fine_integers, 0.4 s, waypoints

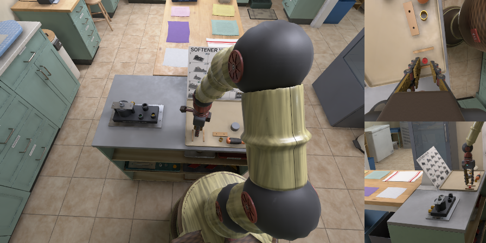R 419 -47 58, 0 1 -100, -85 52 1, 29. Camera 40 168 862, 49 -17 -86, -32 -95 0
41887,-4657,5790,-15370,27390,135,2865

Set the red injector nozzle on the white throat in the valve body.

41875,-4729,2853,-15469,27383,66,2865
